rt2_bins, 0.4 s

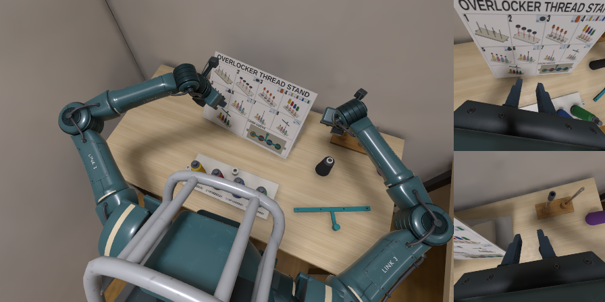R 624 -170 211, 42 0 -91, 0 -100 1, 32. L 528 220 271, 43 -19 -88, -41 -91 0, 29. Base. Camera 70 -53 963, 38 22 -90, 41 -91 -5

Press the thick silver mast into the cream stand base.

0 185 82 129 128 122 128 180 128 128 128 128 128 128 188 128 128 128
